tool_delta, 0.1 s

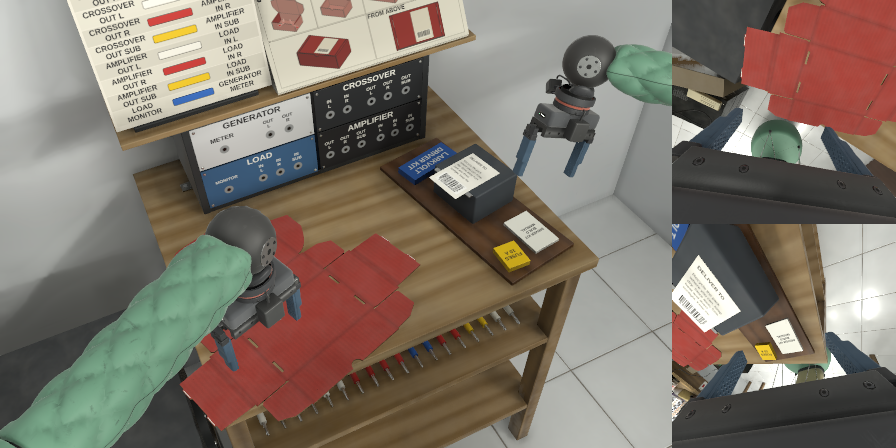R 343 852 926, -26 93 -27, 90 33 28, 110. L -154 810 547, 0 100 0, 71 0 70, 110. Base. Camera 968, -4 73 69, 100 6 0

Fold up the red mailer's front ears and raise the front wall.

R501465519501498497500 L500500500 B500500500
